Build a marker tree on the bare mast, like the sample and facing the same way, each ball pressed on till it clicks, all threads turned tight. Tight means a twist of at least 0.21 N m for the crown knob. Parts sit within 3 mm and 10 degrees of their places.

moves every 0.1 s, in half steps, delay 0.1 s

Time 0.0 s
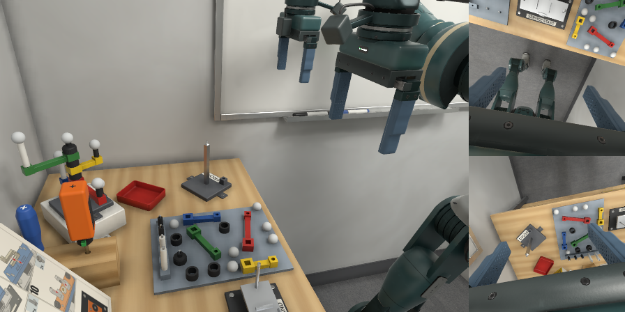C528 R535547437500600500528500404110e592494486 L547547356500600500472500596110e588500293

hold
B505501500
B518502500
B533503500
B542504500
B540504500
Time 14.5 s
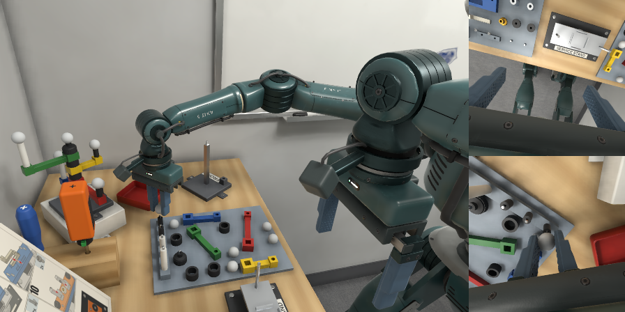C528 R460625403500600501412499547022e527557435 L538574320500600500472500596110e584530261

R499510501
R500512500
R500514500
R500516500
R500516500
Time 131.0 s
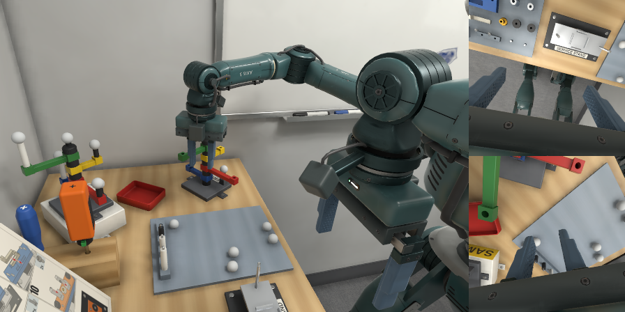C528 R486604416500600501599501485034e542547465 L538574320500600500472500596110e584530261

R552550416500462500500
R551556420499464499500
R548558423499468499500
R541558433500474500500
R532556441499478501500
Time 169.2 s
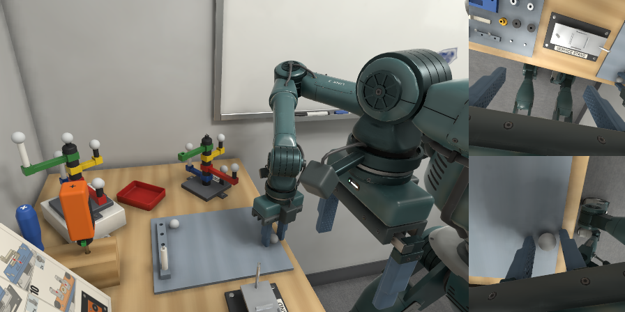C528 R529637395499600500585501553030e540557465 L538574320500600500472500596110e584530261

hold
hold
R500498500
R500490500e500488497
R494478497
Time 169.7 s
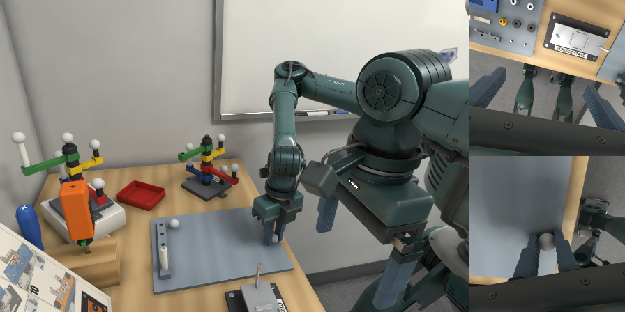C528 R529636395499600500585501553022e540556465 L538574320500600500472500596110e584530261

R476464490500504500500
R455456480500508500500
R430454468500516500500
R409454458500524500500
R397458452500528500500
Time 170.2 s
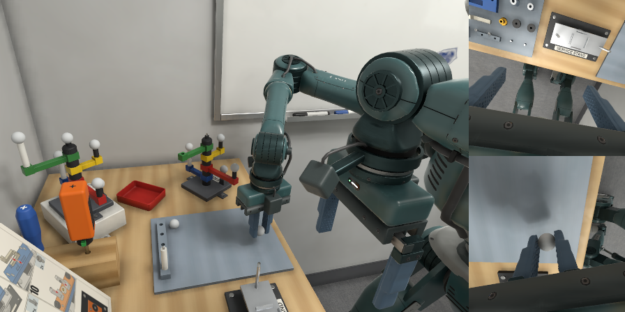C528 R514625388499600500591501542022e536551457 L538574320500600500472500596110e584530261

R397464452501530501500e469482430
R396468453500534503500
R395470452499534501500
R399478453499528501500
R406484458500524503500
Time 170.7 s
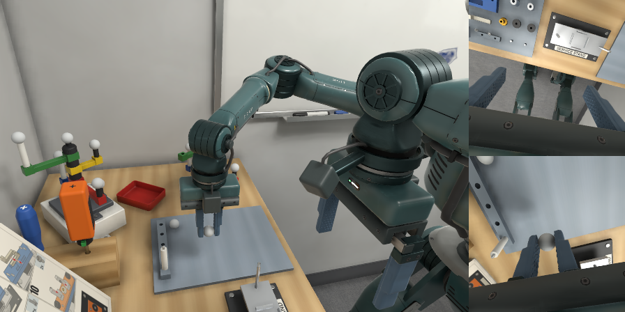C528 R486616375499600501599501515022e528550436 L538574320500600500472500596110e584530261

R419490465500520503500
R435496471499514501500
R454504481
R472508488501502501500
R486508494
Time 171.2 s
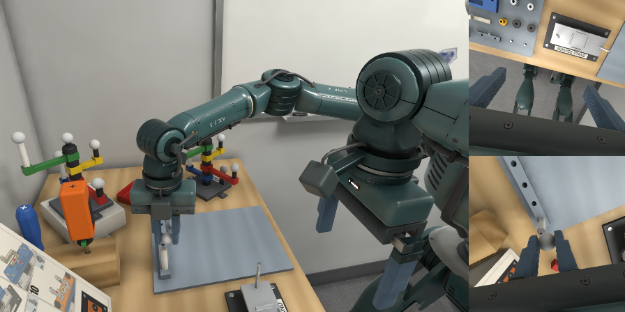C528 R470615368499600500600501504022e526553420 L538574320500600500472500596110e584530261

R493502498
hold
hold
hold
R500504506
R500506508
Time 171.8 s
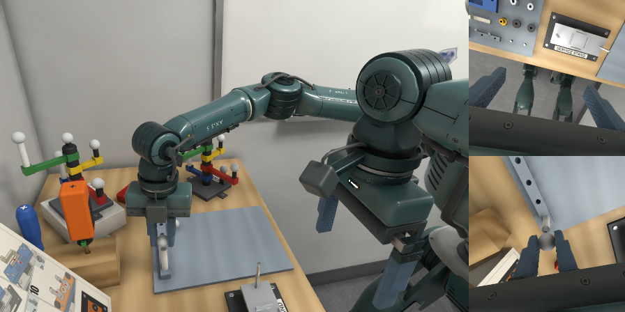C528 R469616368498600501600501504022e526554418 L538574320500600500472500596110e584530261

R498508507
R499508504
R500510503
R501512501
R500512500
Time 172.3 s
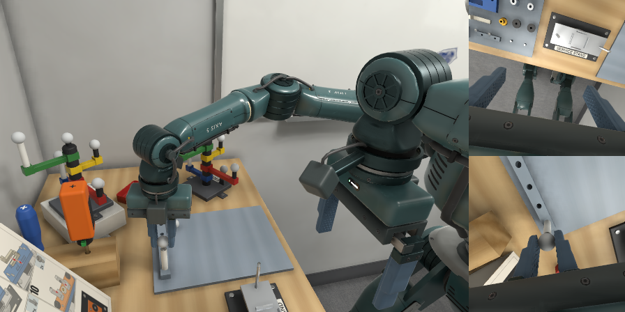C528 R469619370499600501600501504022e525555419 L538574320500600500472500596110e584530261

R500512500
R500514500
R500516500
R500522500
R500528500500500497500
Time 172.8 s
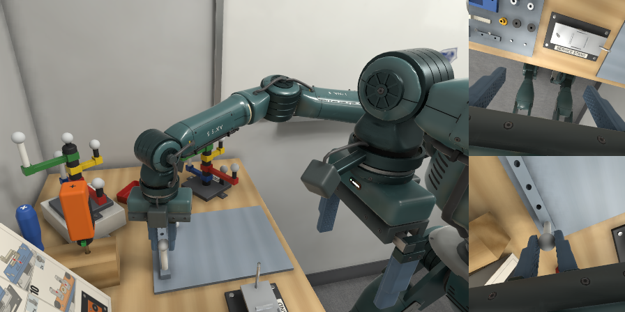C528 R469620369498600501600502503022e525556419 L538574320500600500472500596110e584530261

hold
hold
hold
R501510501
R501498501
R501488501
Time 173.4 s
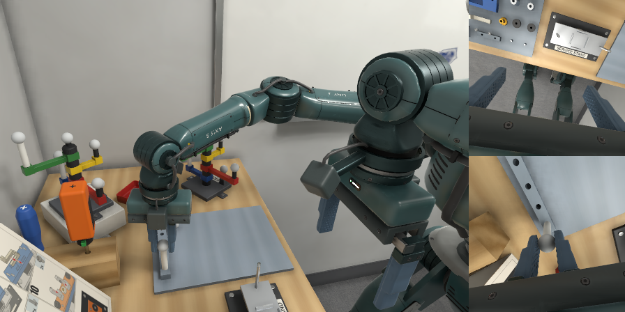C528 R469621369499600501600501504022e525556418 L538574320500600500472500596110e584530261

R501476504
R501456513
R501442527501502499500
R501436555500506500500
R500436581500510500500
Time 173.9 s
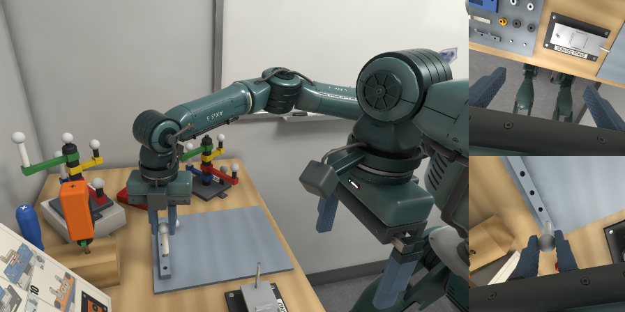C528 R469609376499600501600501501022e526550425 L538574320500600500472500596110e584530261

R500438595500512500500
R501444596500512500500
R501448599501514499500
R501450605501514499500e524478563
R500454603500514500500e525480557
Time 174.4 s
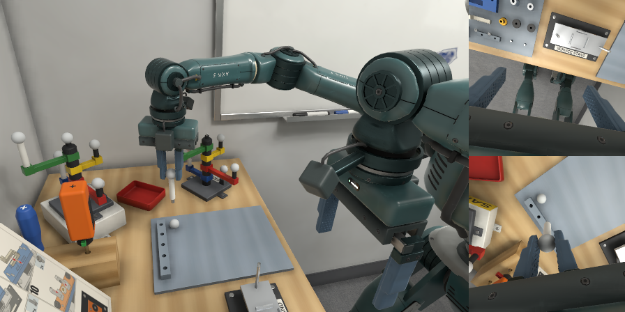C528 R469595400499600501600501490022e530544441 L538574320500600500472500596110e584530261

R500456603500514500500e527484554
R500462600501512499500
R501470593501510499500
R502478579500508500500
R500484566500506500500
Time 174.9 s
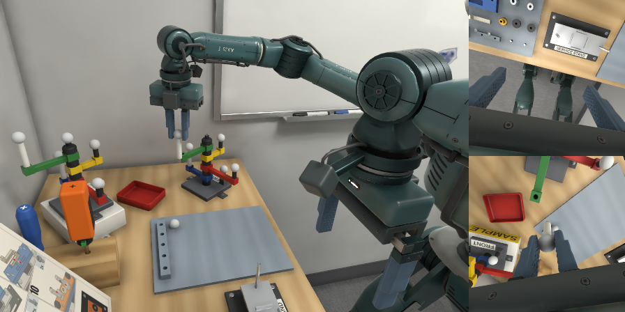C528 R470584427500600501598500479022e537541455 L538574320500600500472500596110e584530261

R499494545500504500500
R500502528
R500504514
R500502506
hold
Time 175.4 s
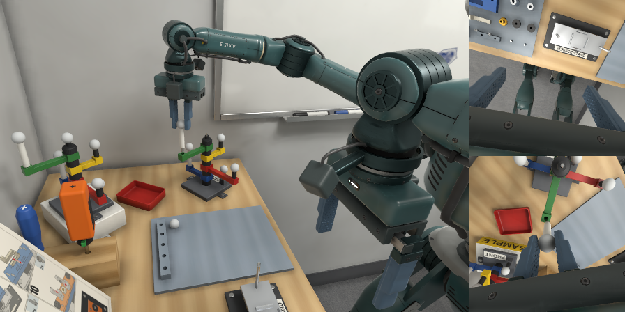C528 R470583436500600501597500477022e540541460 L538574320500600500472500596110e584530261

hold
R500502503
R500504506501500501500
R500506506
R499504504
R500508503
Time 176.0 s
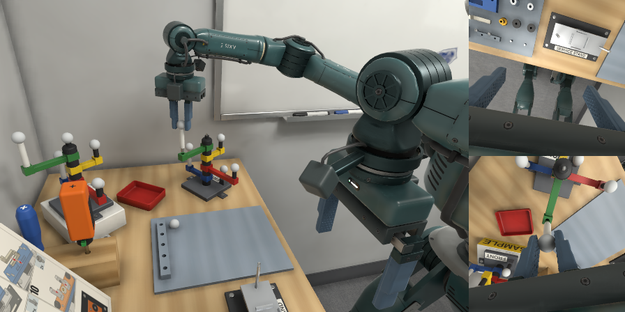C528 R470584437499600502597501477022e540541460 L538574320500600500472500596110e584530261

R500510500
R500512500
R500512500
R500512500
R500514500
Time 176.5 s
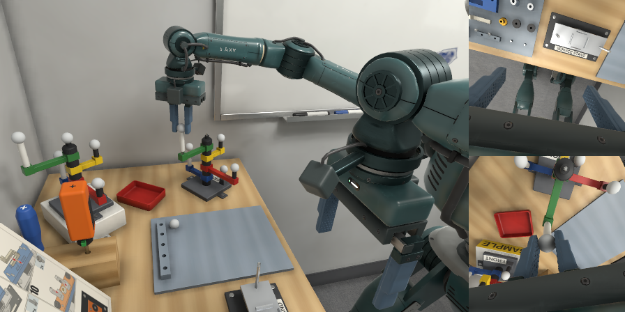C528 R470587437499600502597501477022e540543461 L538574320500600500472500596110e584530261

hold
hold
R500500500
hold
R500500500500500500513
hold
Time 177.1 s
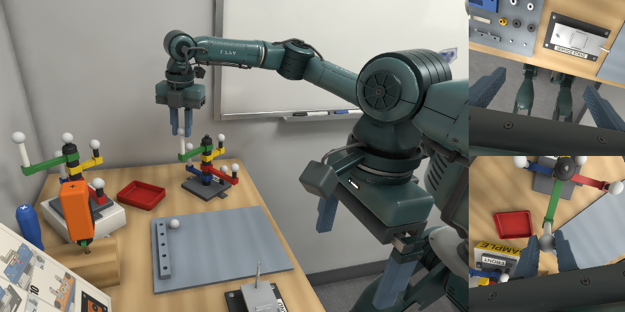C528 R470589437499600502597501477026e540543461 L538574320500600500472500596110e584530261

hold
hold
R499500499
R499500490
R496502479500498500500
R495514463500482500500
